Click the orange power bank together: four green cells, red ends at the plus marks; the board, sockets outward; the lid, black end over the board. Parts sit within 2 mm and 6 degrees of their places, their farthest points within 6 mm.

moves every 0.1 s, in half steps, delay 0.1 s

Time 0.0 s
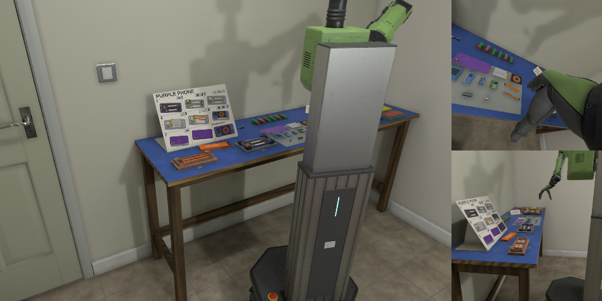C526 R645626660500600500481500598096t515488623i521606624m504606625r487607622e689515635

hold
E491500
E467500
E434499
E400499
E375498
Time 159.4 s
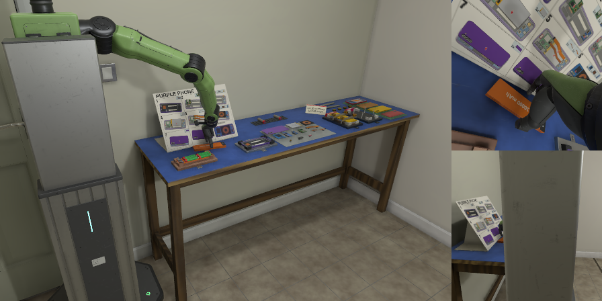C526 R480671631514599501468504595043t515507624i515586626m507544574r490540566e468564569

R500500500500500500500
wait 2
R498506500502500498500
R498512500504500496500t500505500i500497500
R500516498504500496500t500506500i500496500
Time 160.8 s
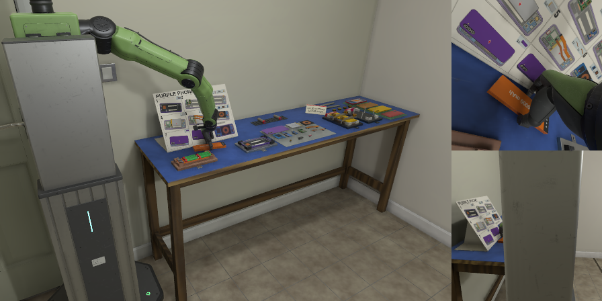C526 R480675631517598505468501595029t514517624i514576626m507544574r490540566e467569566

Rt501507499i501492499m500500499r500500499
Rt501515498i502484497m500500497r500500497
Rt501521496i502479495
Rt501519496m500500497r500500497
Rt502521496i503478495m500500497r500500497
Rm500500497
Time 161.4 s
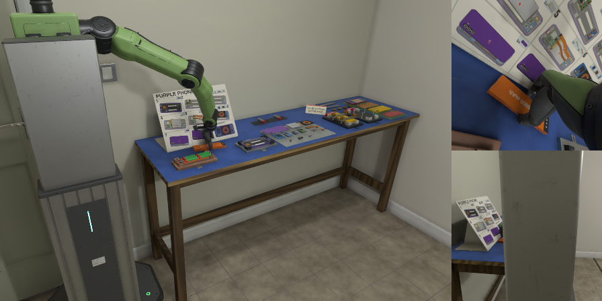C526 R480675631517598505468501595026t515518624i514574625m507544571r490540563e467569566

R500496500m500500497r500500497
R500492500498500502500t501521495m500500497r500501497
R500486500496500504500
R500480500494500506500m500500497r500501498
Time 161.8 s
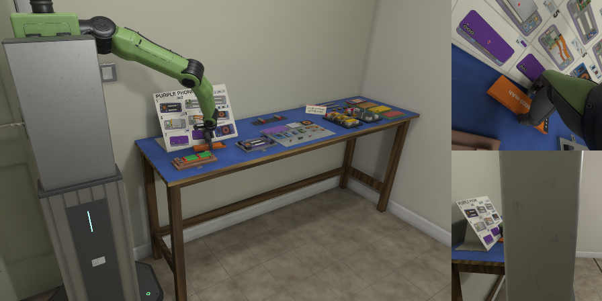C526 R480675631517598504468501595026t515518624i515574625m507544567r490540559e467568566

R500472500492500508500
R500468502490500510500m500501498r500501498
R502470502490500510500
R502476502492500510500
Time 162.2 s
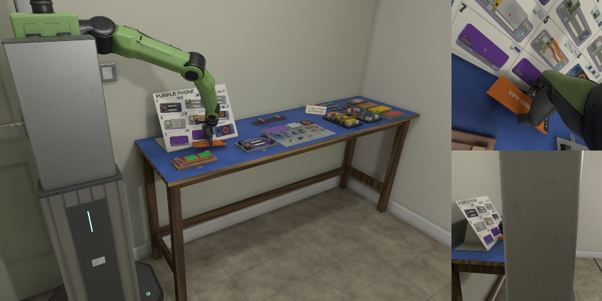C526 R480670631512599499468505595026t515518624i515574625m507544564r490541557e469562570

R500486500m500501499r500501499
hold
hold
hold
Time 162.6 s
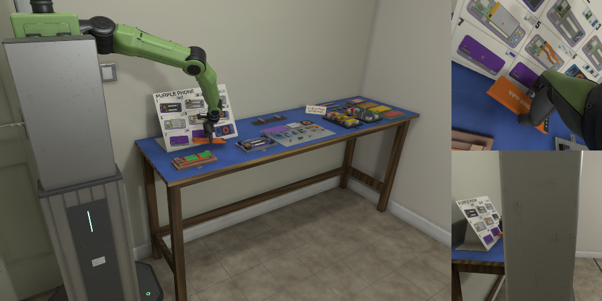C526 R480667631507600495468507594027t515519624i515574625m507545563r490543556e470558573

R500492502498498502500
R500486502494498502500
R500488500
hold
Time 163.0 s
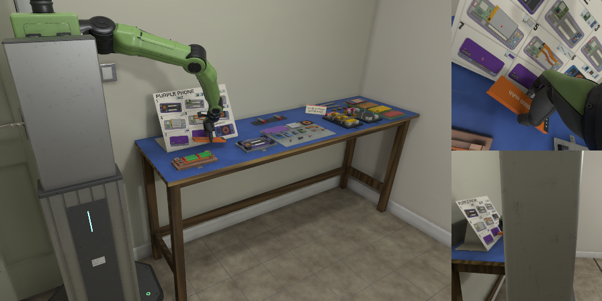C526 R480665631506600493467509594027t515519624i515574625m507546563r490543555e470556575

R500498500
R500498500
R500498500
R500490500e500490500
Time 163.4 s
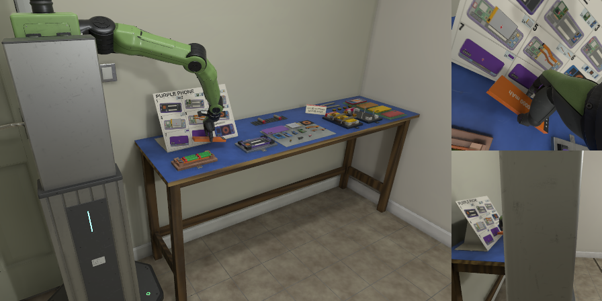C526 R480665631506600493467509594027t515519624i515574625m507546563r490543555e470556575

R500474500e500474500
R498456500e500458502
R498444498e500448506
R498438498e500442508
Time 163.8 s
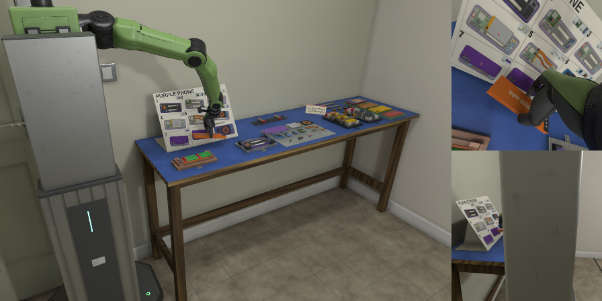C526 R480657631506600492466509594027t515519624i515574625m507546563r490543555e470548575

R498444498t503521496i502479495e500448506
R498448496502500500500e500452502
R498456496e500458494
R498470496e500472492
